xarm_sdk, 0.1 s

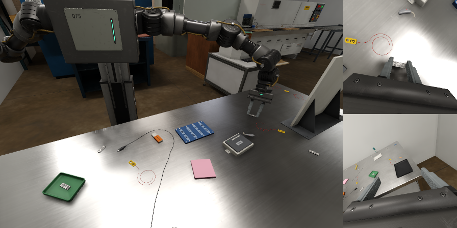R 384 -464 238, 89 21 -39, 15 -97 -17, 110. L 353 769 33, 33 -26 -91, -62 -78 0, 35. Base. Camera 952 232 497, -80 13 -59, 13 99 3
right.set_servo_cartesian([384.3, -463.6, 237.8, -156.8, -64.6, -12.3])
right.set_gripper_position(850)
left.set_servo_cartesian([353.5, 768.8, 32.6, -179.9, -25.1, -38.5])
left.set_gripper_position(270)
base.move(0.0, 0.0, 0.0)

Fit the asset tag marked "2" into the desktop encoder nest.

right.set_servo_cartesian([384.4, -463.7, 237.8, -156.8, -64.6, -12.3])
left.set_servo_cartesian([351.1, 770.2, 38.7, -180.0, -25.1, -38.5])
left.set_gripper_position(223)
base.move(0.2, 0.0, 0.0)
